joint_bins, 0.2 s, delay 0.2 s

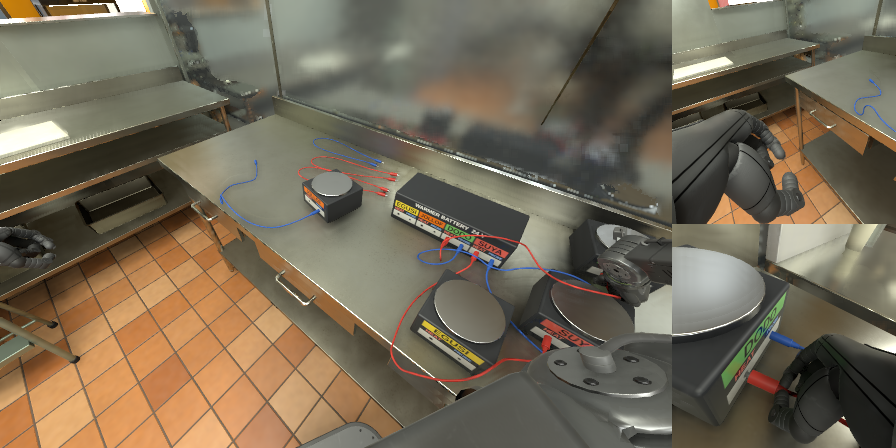R joints 38 106 -90 83 62 -45 155, 197 -766 22, 37 -24 -90, -75 -64 -14, 0, tips 14 32 90, 16 45 91, 6 37 59, -8 34 53, -17 33 48. L joints 117 79 -121 102 86 -37 57, 561 360 209, 20 -50 -84, -94 -34 -2, 8, tips 15 -25 90, 15 -54 91, 5 -36 62, -8 -34 55, -18 -33 50. Torso joints 787. Base. Head -20 45. Camera 128 -28 560, 66 -24 -71, -34 -94 0

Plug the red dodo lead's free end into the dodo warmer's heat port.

128 127 129 126 129 128 127 0 128 128 128 128 128 128 128 128 128 128 128 127 128 128 127 128 128 128 128 128 128 128 26 128 128 128 128 128 128 128 128 128 128 128 128 128 128 128 128 128 128 128 128 128
